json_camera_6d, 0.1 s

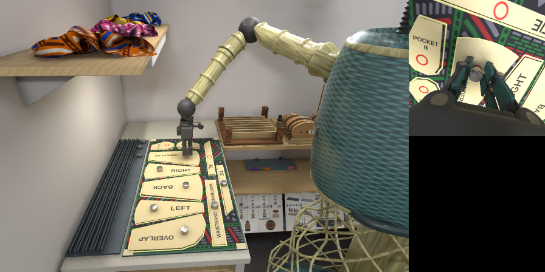R -87 73 1270, -1 88 47, 7 47 -88, 26. Base. Camera 1490, 1 -88 -47
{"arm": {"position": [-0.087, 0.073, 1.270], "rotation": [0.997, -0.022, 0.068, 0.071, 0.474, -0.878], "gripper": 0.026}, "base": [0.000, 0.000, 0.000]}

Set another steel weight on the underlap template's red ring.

{"arm": {"position": [-0.087, 0.082, 1.274], "rotation": [0.997, -0.021, 0.068, 0.070, 0.474, -0.878], "gripper": 0.018}, "base": [0.000, 0.000, 0.000]}
